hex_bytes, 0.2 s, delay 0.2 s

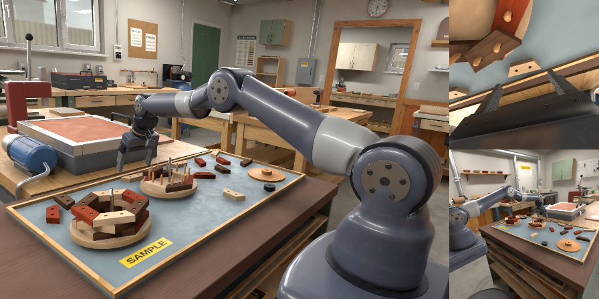R -278 341 967, -27 94 23, -66 0 -75, 97. Base. Camera 1286, 2 27 96, 100 -7 0

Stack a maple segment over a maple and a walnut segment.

8117FC83B80C7FF80A1DD800800800
